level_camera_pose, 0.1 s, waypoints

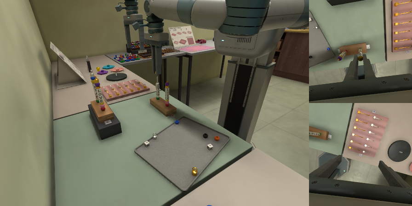R -117 146 967, 0 100 0, -62 0 78, 128. L 3 220 719, 0 100 0, -51 0 86, 17. Base. Camera 400, -2 47 88, 100 4 0
R471536492500600500438500578128 L501555430500600500449500586017 B500500500

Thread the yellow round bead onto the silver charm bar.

R471537492500600500438500578128 L501557430500600500449500586014
